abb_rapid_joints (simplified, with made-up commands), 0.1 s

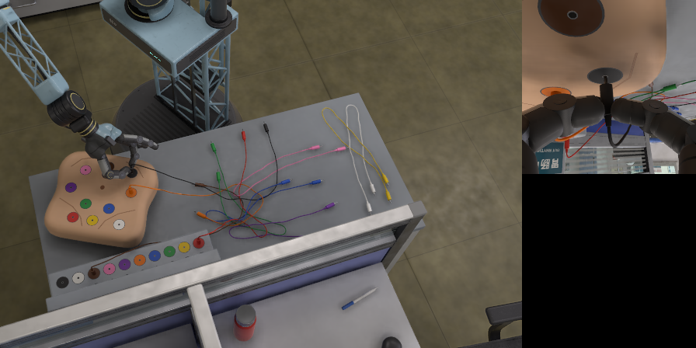R joints 32 63 64 128 -41 20 -138, 469 336 113, -20 61 -76, -97 -22 9, 5, tips 0 -16 158, 30 96 176, 0 12 161, -30 95 176. Torso joints 543. Base. Camera 952 1187 1811, -39 -28 -88, -67 74 6
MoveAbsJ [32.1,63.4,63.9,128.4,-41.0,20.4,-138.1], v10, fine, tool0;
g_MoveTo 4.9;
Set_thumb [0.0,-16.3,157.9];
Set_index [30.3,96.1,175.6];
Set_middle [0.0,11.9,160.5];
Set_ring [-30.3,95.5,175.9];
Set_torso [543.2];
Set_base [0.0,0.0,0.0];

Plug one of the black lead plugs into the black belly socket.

MoveAbsJ [31.1,62.2,63.0,128.5,-41.3,19.9,-137.4], v50, fine, tool0;
g_MoveTo 0.0;
Set_thumb [0.0,-5.3,150.9];
Set_index [30.3,100.1,173.6];
Set_middle [0.0,-4.1,150.5];
Set_ring [-30.3,99.5,173.9];
